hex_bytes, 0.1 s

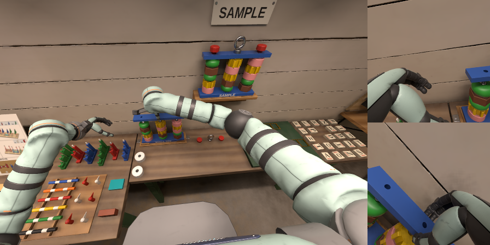R -122 428 437, -1 100 4, -11 -4 99, 31, tips 13 17 104, 18 60 105, 3 60 105. L -325 422 345, 51 82 26, 45 0 -89, 60, tips 13 -3 105, 18 -76 106, 4 -76 105. Base. Head -6 46. Camera 633, 0 74 67, 100 0 0

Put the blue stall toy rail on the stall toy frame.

7FA7FC83F800800800CC78008008008008008008008008008008008008008008003DC800800800800800800800800800800800800800800
